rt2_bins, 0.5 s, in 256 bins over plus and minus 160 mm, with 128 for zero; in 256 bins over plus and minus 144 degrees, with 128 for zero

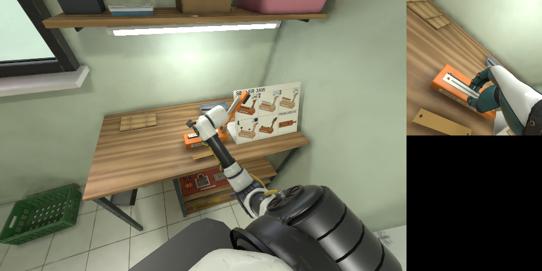R 503 -352 911, 4 -1 -100, 95 -30 4, 14, tips 15 32 124, 24 61 125, 6 61 125, -10 43 56, -22 42 51. Base. Head -34 45. Camera 76 -50 1449, 56 -39 -73, -56 -83 2

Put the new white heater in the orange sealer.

0 150 121 114 127 128 128 255 128 128 128 128 128 128 128 128 128 128 128 128 128 128 128 128 128 128 128 128
